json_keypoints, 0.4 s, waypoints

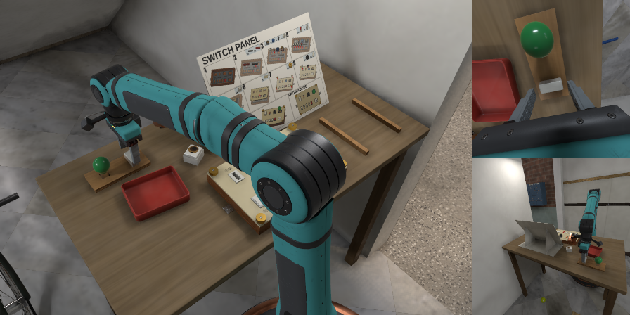R 705 -61 893, 0 0 -100, 98 -21 0, 63. Base. Camera -13 387 1710, 42 -55 -72, -78 -62 2
{"arm": {"points": [704.6, -60.3, 1012.7, 664.1, -52.0, 892.7, 745.4, -69.7, 892.8]}, "base": [0.0, 0.0, 0.000]}

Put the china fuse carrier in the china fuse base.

{"arm": {"points": [704.4, -61.0, 993.5, 663.9, -52.6, 873.4, 745.1, -70.3, 873.5]}, "base": [0.1, -0.6, 0.001]}
